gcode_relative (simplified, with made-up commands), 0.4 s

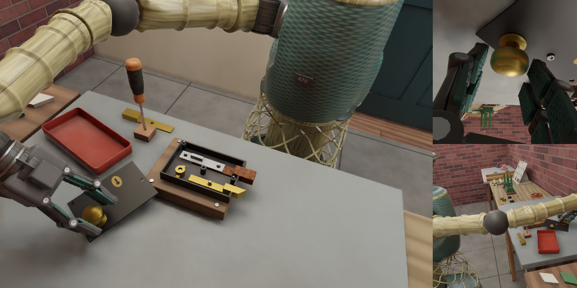R 930 -161 52, -28 62 -73, -96 -21 19, 47. Camera 1107 143 540, -65 -30 -70, -49 87 8

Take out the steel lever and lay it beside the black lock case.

G91 G1 X-10.1 Y3.9 Z44.8 A-5.1 B-1.6 C0.6 S47.3
